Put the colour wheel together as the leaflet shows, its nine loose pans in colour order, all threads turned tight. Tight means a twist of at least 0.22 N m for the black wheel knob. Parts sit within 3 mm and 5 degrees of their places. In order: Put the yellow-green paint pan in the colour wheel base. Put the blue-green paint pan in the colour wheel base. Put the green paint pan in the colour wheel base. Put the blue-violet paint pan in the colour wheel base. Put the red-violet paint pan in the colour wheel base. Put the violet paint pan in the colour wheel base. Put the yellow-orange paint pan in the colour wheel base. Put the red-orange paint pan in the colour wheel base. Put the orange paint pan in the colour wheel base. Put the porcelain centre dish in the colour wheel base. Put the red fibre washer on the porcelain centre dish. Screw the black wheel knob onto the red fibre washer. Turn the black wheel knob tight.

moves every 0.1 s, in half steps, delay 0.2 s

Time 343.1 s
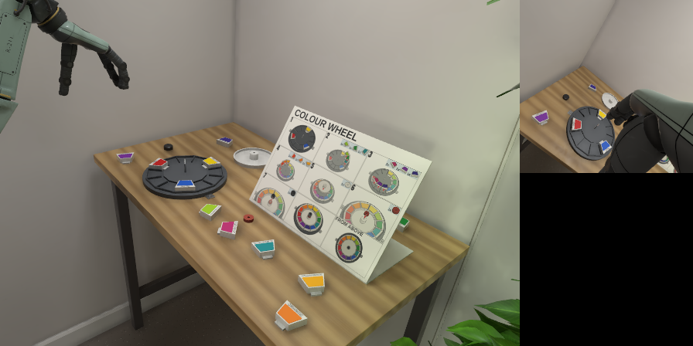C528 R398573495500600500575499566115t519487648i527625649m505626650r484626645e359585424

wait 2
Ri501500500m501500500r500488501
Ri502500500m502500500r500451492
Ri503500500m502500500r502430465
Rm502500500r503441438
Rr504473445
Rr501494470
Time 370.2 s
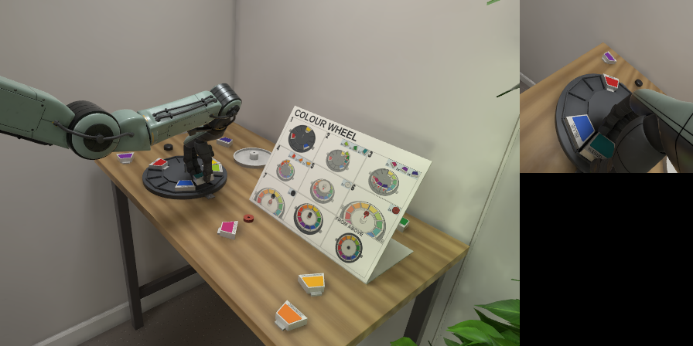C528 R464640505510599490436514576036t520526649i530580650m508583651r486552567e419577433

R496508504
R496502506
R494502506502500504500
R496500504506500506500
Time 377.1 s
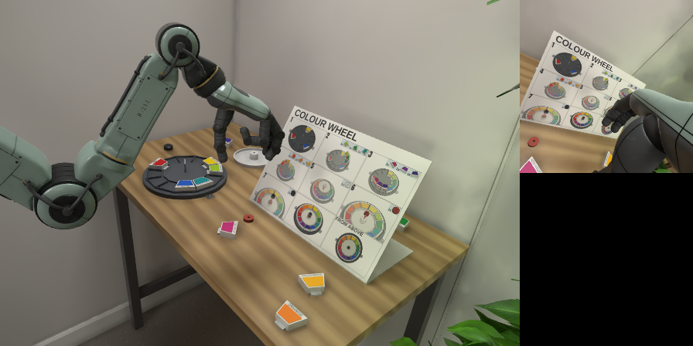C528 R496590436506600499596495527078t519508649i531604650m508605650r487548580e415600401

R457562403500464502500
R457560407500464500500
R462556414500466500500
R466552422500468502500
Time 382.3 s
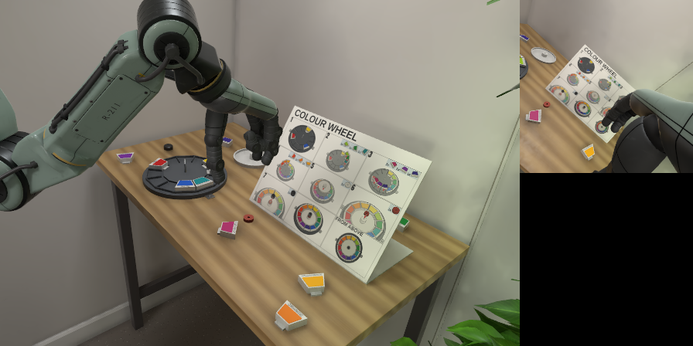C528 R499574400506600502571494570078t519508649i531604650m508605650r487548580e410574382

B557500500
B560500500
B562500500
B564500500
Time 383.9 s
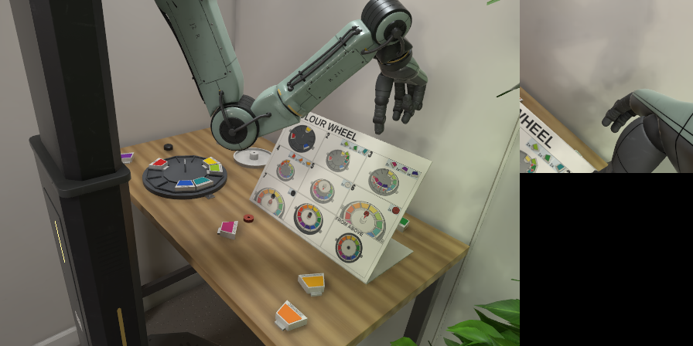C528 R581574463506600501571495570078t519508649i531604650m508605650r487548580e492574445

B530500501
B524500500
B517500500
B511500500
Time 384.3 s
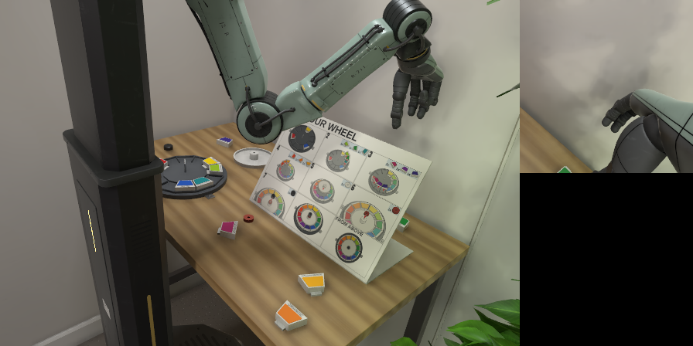C528 R594574473506600501571495570078t519508649i531604650m508605650r487548580e507574456

B506500500
hold
hold
hold
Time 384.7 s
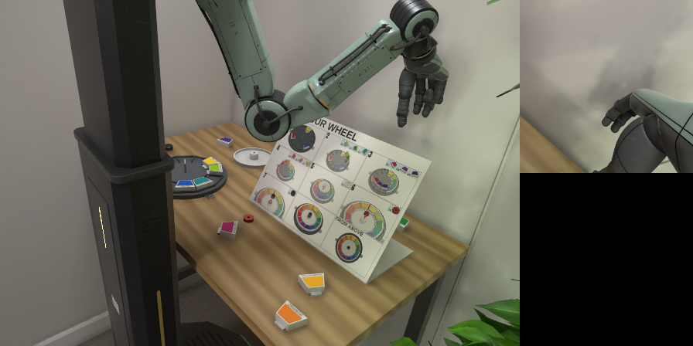C528 R596574475506600501571495570078t519508649i531604650m508605650r487548580e509574458

hold
R511520491500484500500
R521540482498468498500
R526552476498462498500
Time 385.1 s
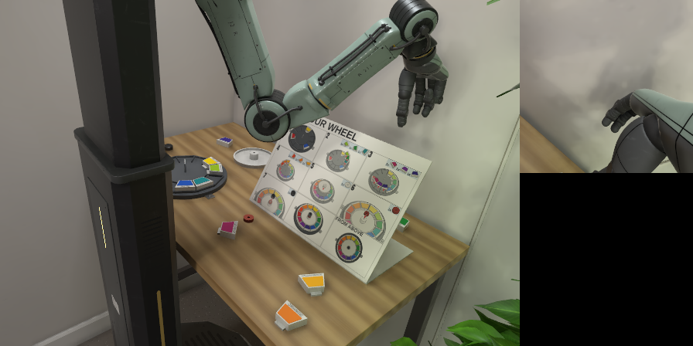C528 R597576474506600502567495574078t519508649i531604650m508605650r487548580e510573457

R528556474498458498500
R532560472498452498500
R534564472498450498500
R534564474498450498500
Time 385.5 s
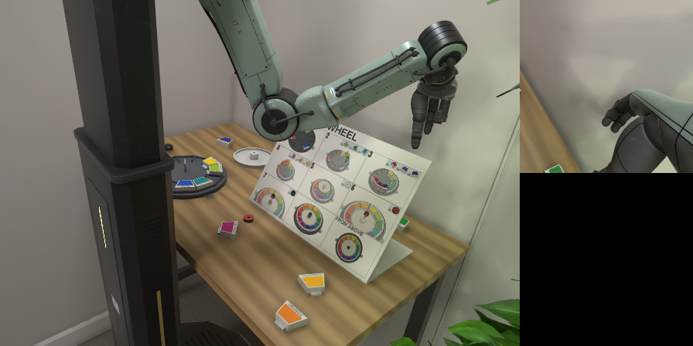C528 R603588468507600502540495592078t519508649i531604650m508605650r487548580e517570453

R532562478498452498500
R529558478498454496500
R525554478500456496500
R521550480500456496500
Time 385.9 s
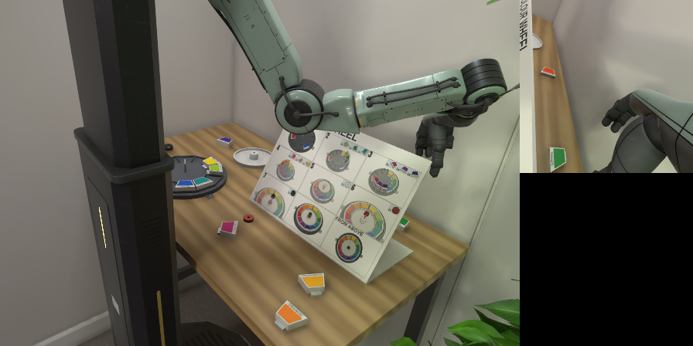C528 R610602463507600504503496600078t519508649i531604650m508605650r487548580e529563450

R517548481500458496500
R513546483502460496500
R505544488502458496500
R498546496498458496500
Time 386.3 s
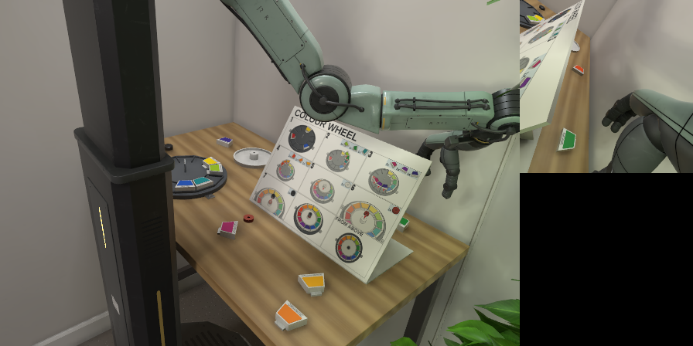C528 R614613459508599508471495596078t519508649i531604650m508605650r487548580e540554447

R490548507494456496500
R474556530484454497500
R459560549476454496500
R456558555476462496500
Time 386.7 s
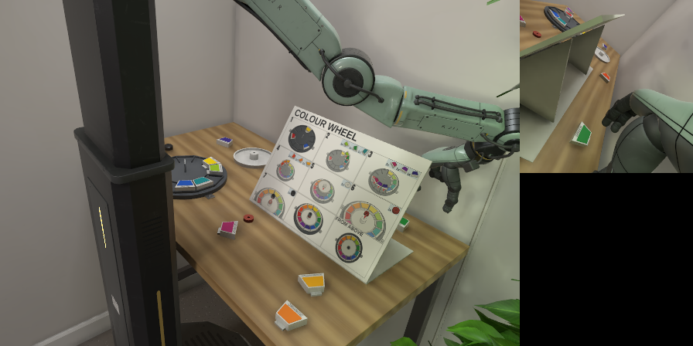C528 R612625460507600505440500580078t519508649i531604650m508605650r487548580e548547450

R461550549480474495500
R474540532486486497500
R487530515492494499500
R496516506
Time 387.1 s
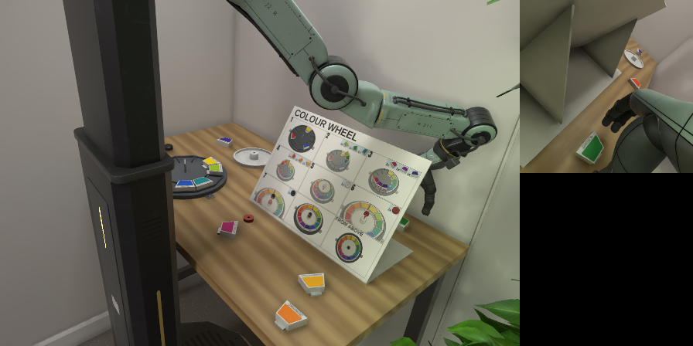C528 R604636470511599492425513564078t519508649i531604650m508605650r487548580e541555461

R498506502
hold
hold
hold
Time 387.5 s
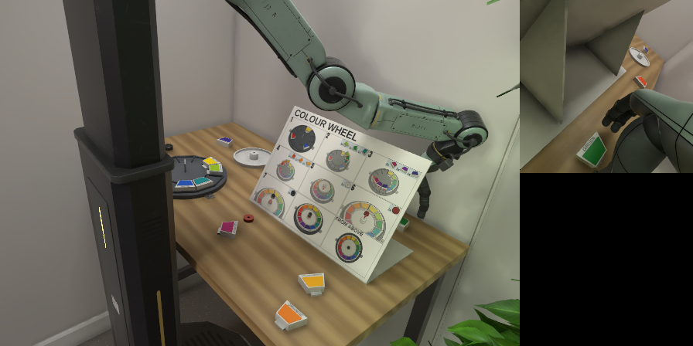C528 R603638471511599491424514564078t519508649i531604650m508605650r487548580e541555462

R500502498
R500514498500498500500
R500526498502496500500
R498532500
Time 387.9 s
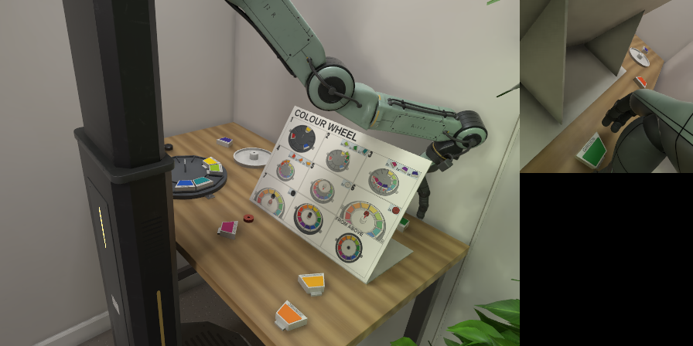C528 R603639471511599491424514564078t519508649i531604650m508605650r487548580e541555462

R500530500
R500522500
R500516500
R500508500500500500500
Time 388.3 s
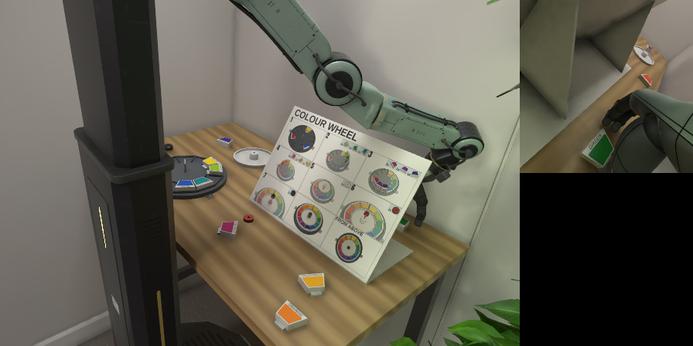C528 R603646470511599492423514563078t519508649i531604650m508605650r487548580e545551461

hold
hold
Rt500502500i500499500m500498500
Rt500505500i500496500m500495500
Rt500509500i500492500m500491500
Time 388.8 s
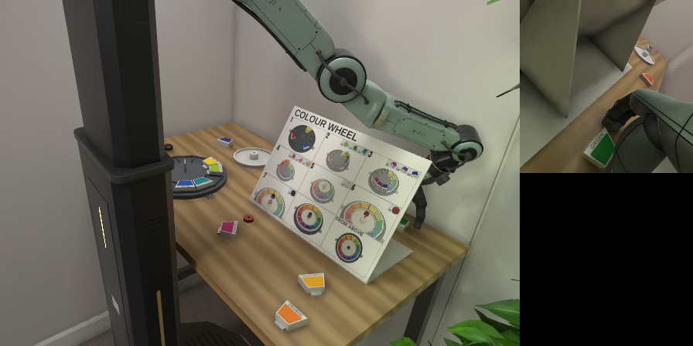C528 R603647471510599492423513562078t519508649i531604650m508605650r487548580e546550461

Rt500511500i500489500m500490500
Rt500511500i500489500m500489500
Rt500510500i500489500m500489500
Rt500509500i500489500m500489500
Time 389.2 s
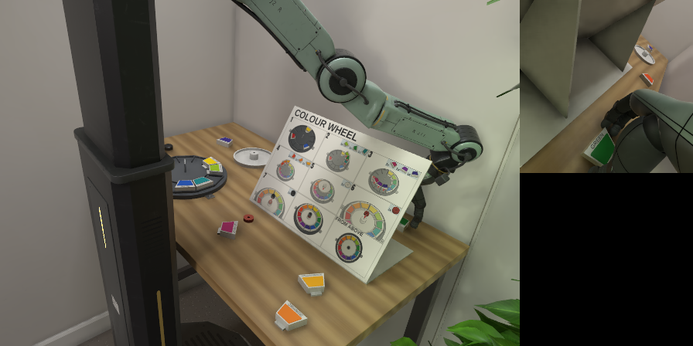C528 R603647471510599492423513563059t519517649i531596650m508595650r487548580e546550461

Rt500497500i500500499m500489500
Rt501502499i499497499m500500499
Rt502509499i499495499m500501499r500501497
Rt502516497i499492499m500499498r500500496
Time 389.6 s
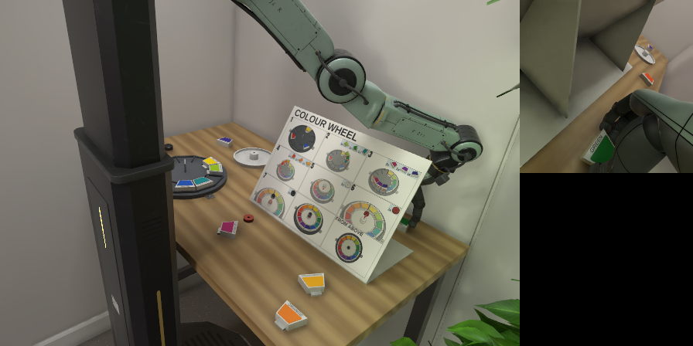C528 R603647470511599492423514563048t519520649i531591650m508581650r487548580e546551461

Ri499493499
Rt501513498i499490499m500493499r500500497
R500494500r500500497
R500486500r500500497
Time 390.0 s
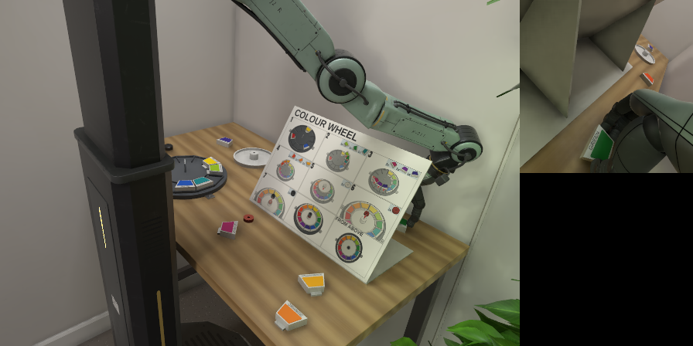C528 R603647470511599492423514563040t520526648i530589650m508583649r487548575e546551461

R500478500t501515497m500494498r500501497
R500472500t501513498i500492499m500495499r500501497
R498468500t500510498i500494499m500497499r500501497
R498468500t501511498i500493499m500496499r500501497
